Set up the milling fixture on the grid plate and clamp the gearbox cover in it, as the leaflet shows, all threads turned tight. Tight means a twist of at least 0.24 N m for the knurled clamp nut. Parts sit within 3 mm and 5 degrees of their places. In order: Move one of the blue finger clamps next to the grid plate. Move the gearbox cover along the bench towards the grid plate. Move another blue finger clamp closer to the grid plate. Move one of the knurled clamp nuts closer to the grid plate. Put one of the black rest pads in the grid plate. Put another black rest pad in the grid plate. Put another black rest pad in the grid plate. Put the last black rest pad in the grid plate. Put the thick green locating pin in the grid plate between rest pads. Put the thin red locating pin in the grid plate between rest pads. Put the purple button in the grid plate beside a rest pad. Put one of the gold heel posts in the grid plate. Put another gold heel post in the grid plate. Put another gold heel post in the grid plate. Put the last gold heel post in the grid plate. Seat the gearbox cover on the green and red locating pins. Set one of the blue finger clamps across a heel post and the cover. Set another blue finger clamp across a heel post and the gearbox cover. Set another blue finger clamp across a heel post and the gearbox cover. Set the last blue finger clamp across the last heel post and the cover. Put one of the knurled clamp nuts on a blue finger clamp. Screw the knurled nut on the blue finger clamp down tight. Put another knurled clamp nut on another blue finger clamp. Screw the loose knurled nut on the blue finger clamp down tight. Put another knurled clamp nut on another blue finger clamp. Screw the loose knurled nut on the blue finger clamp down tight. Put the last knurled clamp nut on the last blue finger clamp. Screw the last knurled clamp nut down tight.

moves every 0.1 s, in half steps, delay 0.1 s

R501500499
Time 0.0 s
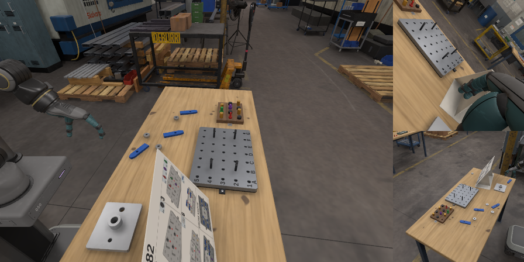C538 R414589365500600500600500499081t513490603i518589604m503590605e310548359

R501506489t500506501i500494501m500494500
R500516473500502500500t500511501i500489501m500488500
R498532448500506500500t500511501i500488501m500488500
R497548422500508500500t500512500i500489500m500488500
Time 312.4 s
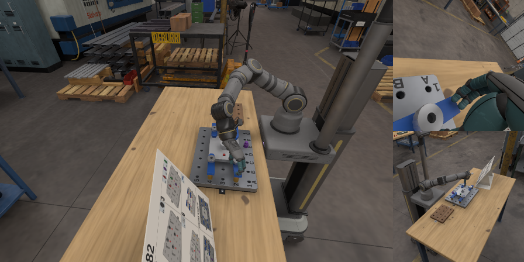C538 R534636375500600499537499407040t512513604i520566606m505565605e560579466

R526500538
hold
R507498507
hold
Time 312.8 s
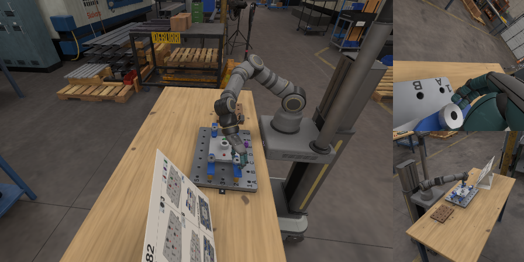C538 R537637380500600499537499407040t512513604i520566606m505565605e562577470

R500498503
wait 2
R499484501500502500500t500498500i500502500m501502500
R499472501500506500500
R499470501500516500500i500501500
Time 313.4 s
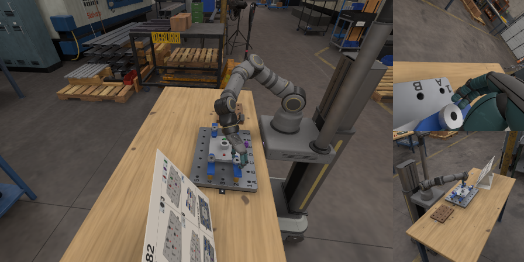C538 R537635380500600500537500407041t512512604i520566606m505566605e562577471

R501478501500528500500
R501484499500538500500e531466510
R501486499500544500500e536462507
R500488497500548500500e541456501
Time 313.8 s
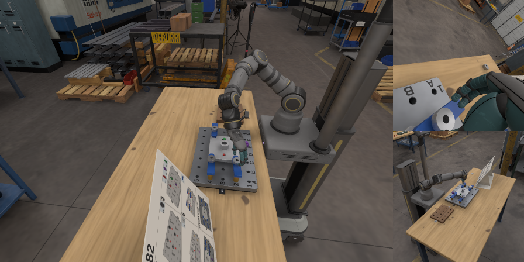C538 R537632380500600500521500402043t512511604i520567606m506567605e566572472

R499488499500550500500e546452494
R499490496500550500500
R497490494500550500500
R499492493500548500500
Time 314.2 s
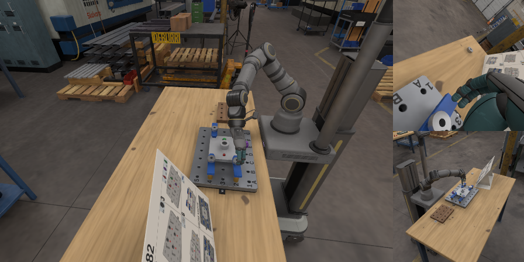C538 R537630379500600500493500400043t512511604i520567606m506567605e573565471

R499492490500548500500
R499494490500548500500
R499494490500550500500
R499498490500550500500
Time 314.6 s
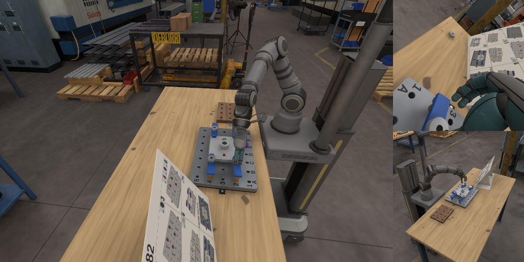C538 R537629377501600500462501408043t512511604i520567606m506567605e585555463

R499498490500550500500
R499498490500550500500
R498498489500550503500
R498498489500548503500
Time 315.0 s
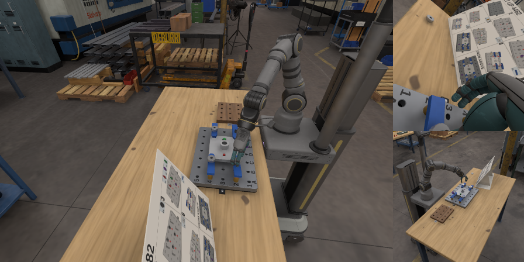C538 R536629375501600501437501422043t512511604i520567606m506567605e594550454

R498500489499548501500
R498502491500550500500
R498504491500550500500
R499504493500550500500
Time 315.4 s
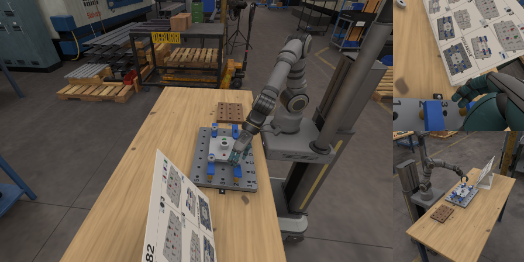C538 R536629373501600501420501440043t512511604i520567606m506567605e597550449

R499506493499550501500
R499508496499550501500
R499510496499550501500
R497510497500550500500
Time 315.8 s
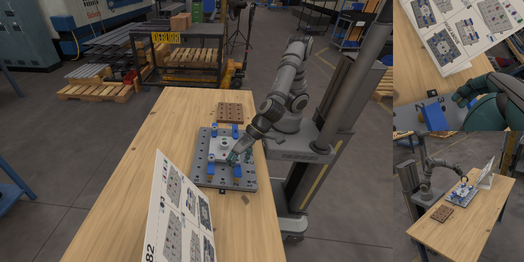C538 R536631372500600500406500465043t512511604i520567606m506567605e597551445

R499510499500550500500
R499510501500548500500
R500510500500542500500
R500518503500532500500
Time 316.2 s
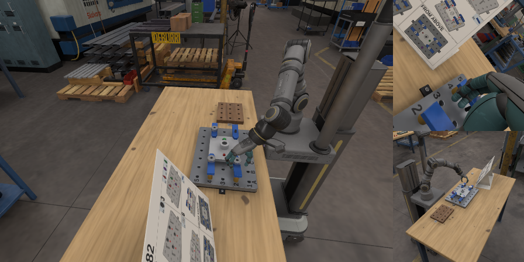C538 R536632371500600500400500493043t512511604i520567606m506567605e594553441

R500526500500522500500
R500536503
R500538503500506500500
R500528503
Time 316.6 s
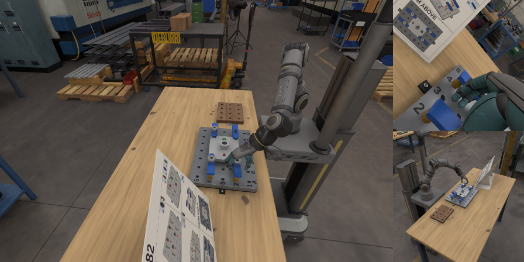C538 R536637371500600500400500505043t512511604i520567606m506567605e591555437

hold
hold
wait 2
Rt501505500i500495500m500495500
hold
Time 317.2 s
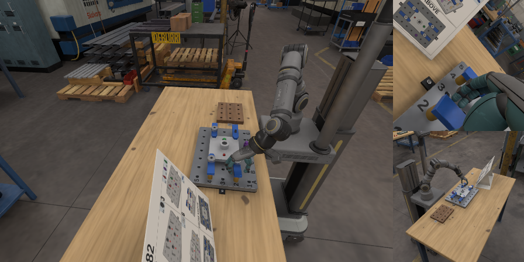C538 R536640371500600500400500506043t512511604i520567606m506567605e590556436

Rt500505500i500494500m500495500
Rt500504500i500494500m500495500
Rt500504500i500494500m500495500
Rt500504500i500494500m500495500
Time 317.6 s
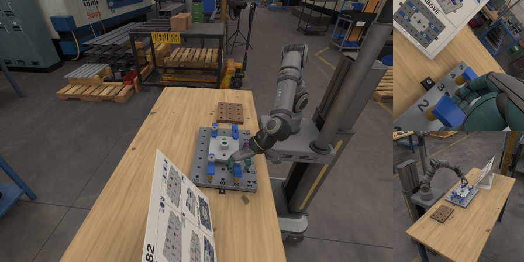C538 R536640371500600500400500506030t513517604i520560606m506560605e590556436

Rt500504500i500493500m500495500
Rt500499500i500499500m500495500
Rt500503499i499497499m500499499
Rt501509498i499495498m499497498
